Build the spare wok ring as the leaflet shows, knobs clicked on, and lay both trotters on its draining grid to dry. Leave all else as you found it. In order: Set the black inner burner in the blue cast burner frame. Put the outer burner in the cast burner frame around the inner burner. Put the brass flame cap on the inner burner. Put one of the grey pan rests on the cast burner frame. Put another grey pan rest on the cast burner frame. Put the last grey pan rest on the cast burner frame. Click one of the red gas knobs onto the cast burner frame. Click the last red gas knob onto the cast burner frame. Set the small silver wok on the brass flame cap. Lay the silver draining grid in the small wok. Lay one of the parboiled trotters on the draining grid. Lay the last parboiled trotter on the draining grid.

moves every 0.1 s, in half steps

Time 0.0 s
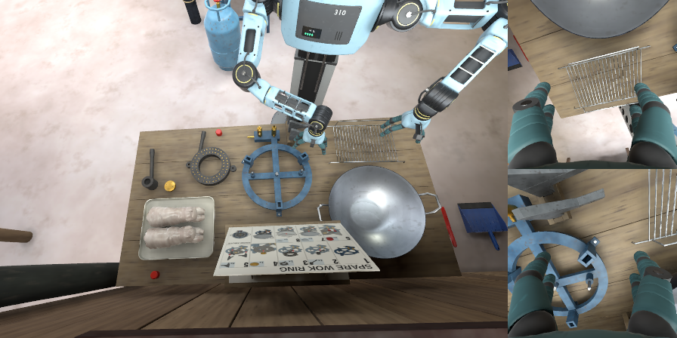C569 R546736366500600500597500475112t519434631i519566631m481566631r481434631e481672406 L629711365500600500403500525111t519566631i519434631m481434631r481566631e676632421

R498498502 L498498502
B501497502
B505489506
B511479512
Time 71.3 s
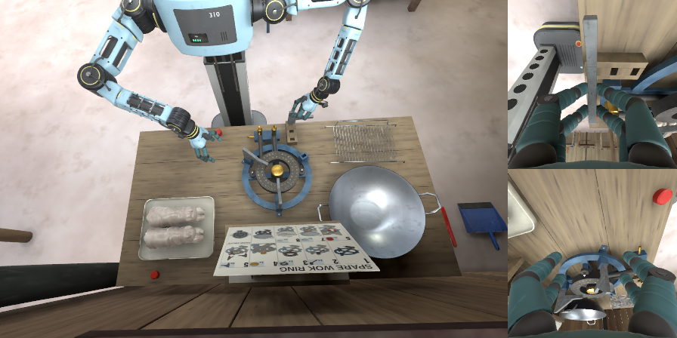C569 R441725359533594492522500597084t518450631i519550631m481550631r481451631e354656394 L535744412451587498503500400004t519510629i519489631m481490630r481511630e574634457

L499436494500514500500
L500430482500534500500
L500432465500558500500
L501438449500580500500
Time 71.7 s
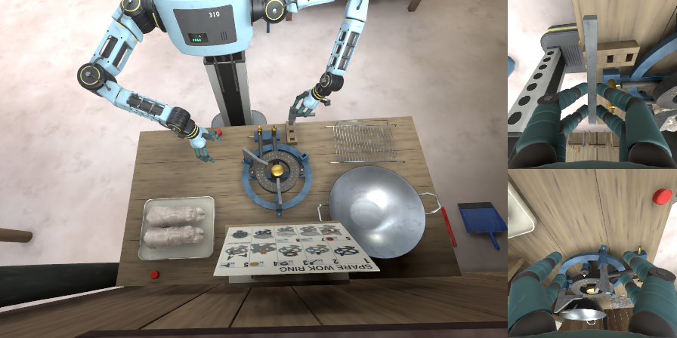C569 R441725359533594492522500597084t518450631i519550631m481550631r481451631e354656394 L535733410452587506488500401004t519510629i519489631m481490630r481511630e574629458

L502444436500594500500
L503450430500600500500
L502456428500602500500
L500462428500604500500e477630415
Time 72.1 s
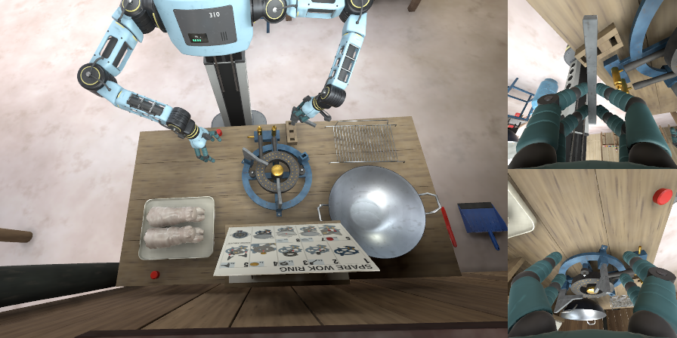C569 R441725359533594492522500597084t518450631i519550631m481550631r481451631e354656394 L536725400461587530439500421004t519510629i519489631m481490630r481511630e574645451

L498468429500604500500
L496470429500606500500
L495472431500606500500e449564392
L495474431500606498500t500464471e451526392
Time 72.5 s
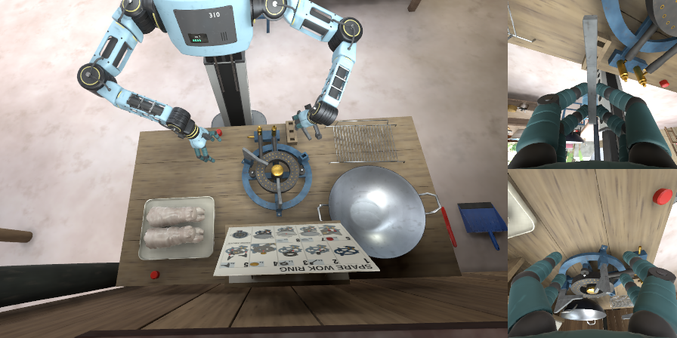C569 R441725359533594492522500597084t518450631i519550631m481550631r481451631e354656394 L537720389484587546405499468004t519510629i519489631m481490630r481511630e568661436

L495476431500606498500e456492395
L496478429500608498500e457472399
L498482427500606498500e459456407
L498486425500606498500e459446415
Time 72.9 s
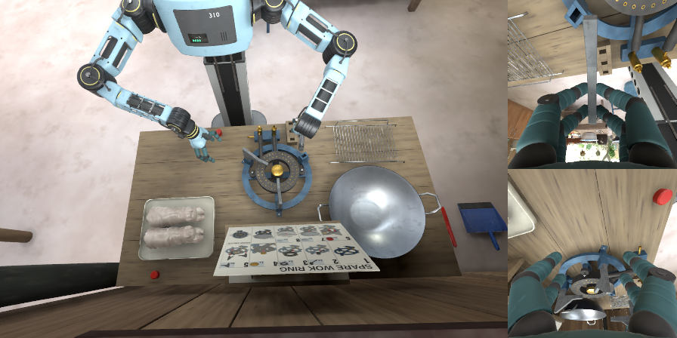C569 R441725359533594492522500597084t518450631i519550631m481550631r481451631e354656394 L537718377513587548404499527004t519510629i519489631m481490630r481511630e562659420

L500492424500600498500e462442429
L502500426500594498500e463462443
L502514436500580498500e469482460
L502530452500564498500e473502471
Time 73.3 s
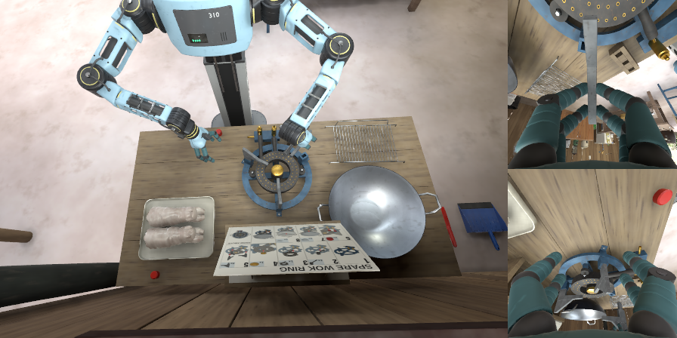C569 R440725359533594492522500597084t518450631i519550631m481550631r481451631e354656394 L538718364536587535431500572004t519510629i519489631m481490630r481511630e556652410

L500538471500544500500e482508484
L499536488498526500500
L497526497
hold
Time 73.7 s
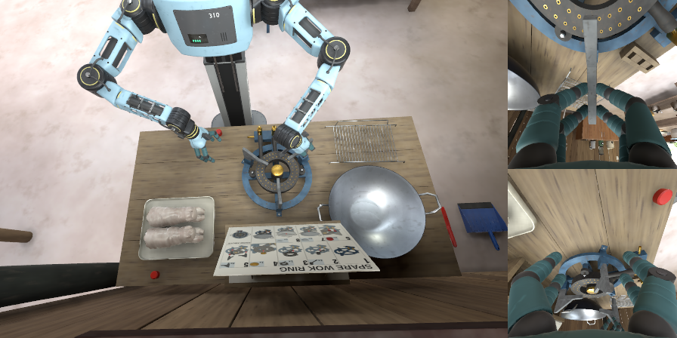C569 R441725359533594492522500597084t518450631i519550631m481550631r481451631e354656394 L538724360542587527447500585004t519510629i519489631m481490630r481511630e554653408

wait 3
L498498502
Lt500464472i500549444m500548447
hold
hold
L498500502
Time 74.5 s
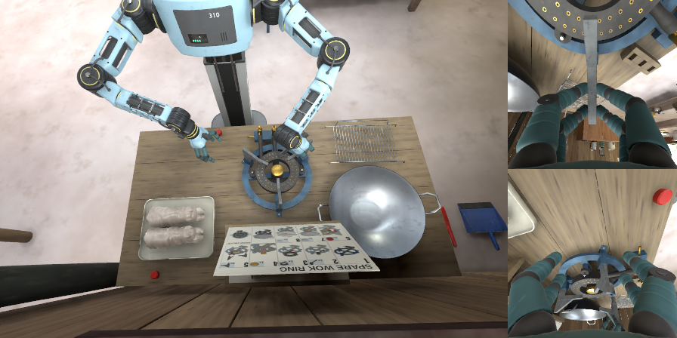C569 R441725359533594492522500597084t518450631i519550631m481550631r481451631e354656394 L538725360542587526447500585004t519510629i519489631m481490630r481511630e554654408

L498502502498502500500
L497506503494506501500
L497508503494508501500
L497510503494506501500
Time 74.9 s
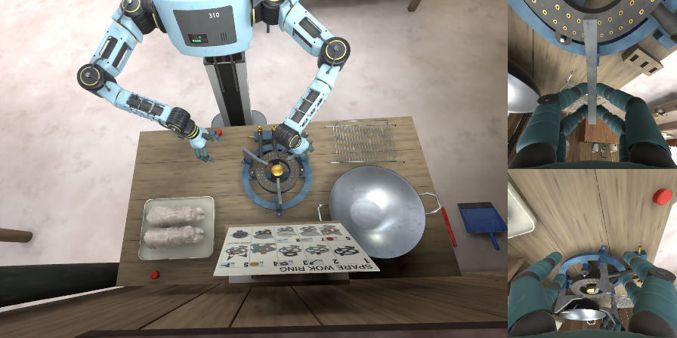C569 R441725359533594492522500597084t518450631i519550631m481550631r481451631e354656394 L538726360543587523449502586004t519510629i519489631m481490630r481511630e554654409

L498512502
L498514502
L498516502
L498522502
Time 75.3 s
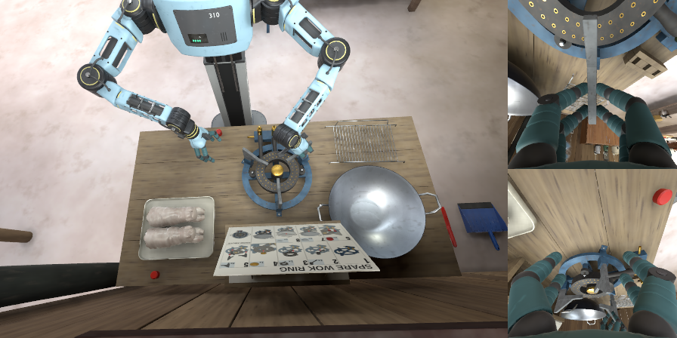C569 R441725359533594492522500597084t518450631i519550631m481550631r481451631e354656394 L538729360542588522450503587004t519510629i519489631m481490630r481511630e554655409

L498530502
L498532502
L498530502
L500522502
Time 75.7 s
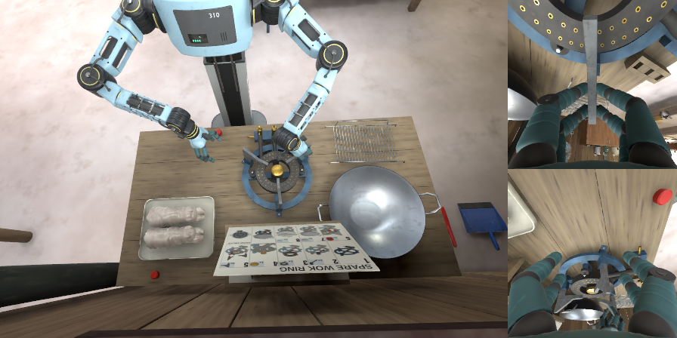C569 R441725359533594492522500597084t518450631i519550631m481550631r481451631e354656394 L538734360542588522450503587004t519510629i519489631m481490630r481511630e553657408

L500514502
L498508502
Lt500464473i500549443
hold
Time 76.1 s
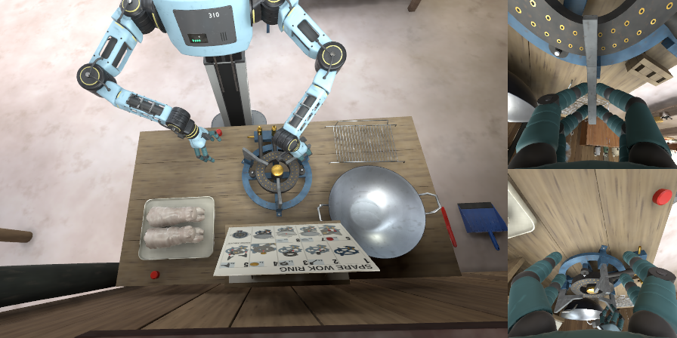C569 R440725359533594492522500597084t518450631i519550631m481550631r481451631e354656394 L538736360542588521450503587004t519510629i519489631m481490630r481511630e553658408

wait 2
Lt500480489i500533477m500532478r500469479
L501504504t501500500i500501500m500501500r500500501
Lt500502500i500498500m500498500r500502500
Lt500503500i500496500m500496500r500504500
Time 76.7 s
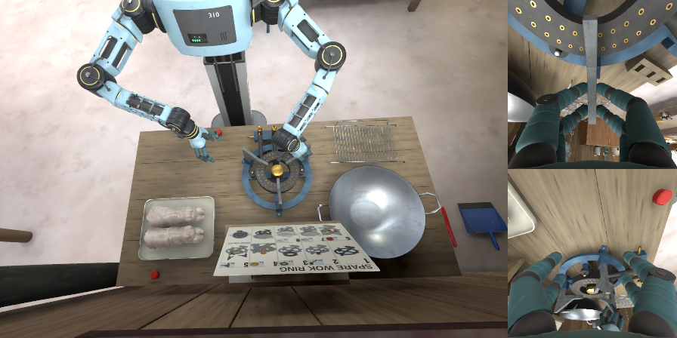C569 R440725359533594492522500597084t518450631i519550631m481550631r481451631e354656394 L538736360543588521450503587008t519512630i519487631m481488631r481513631e553658408

hold
hold
Lt500501500i500498500m500499500r500500499
Lt500502501m500498500r500501500
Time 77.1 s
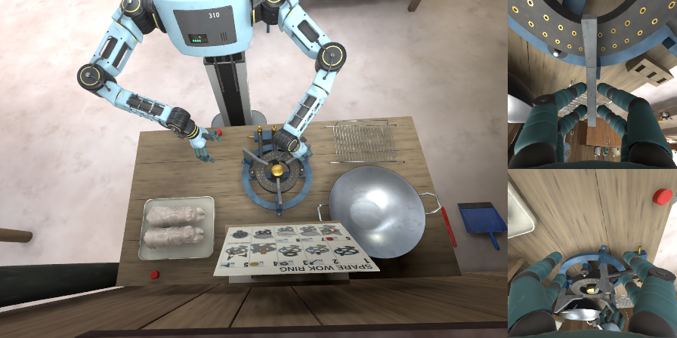C569 R441725359533594492522500597084t518450631i519550631m481550631r481451631e354656394 L538737360542588522450503587013t519514630i519484631m481485630r481515630e553658408

R498496502500496500500 L496492501t500503501i500498500r500502501
R498488500500490500500 L491482498m500498500
R498478500500478500500 L480464494t500513501i500488500m500487501r500513501
R494466501500462500500 L469446490500502502500t500514500i500487500m500486500r500514500
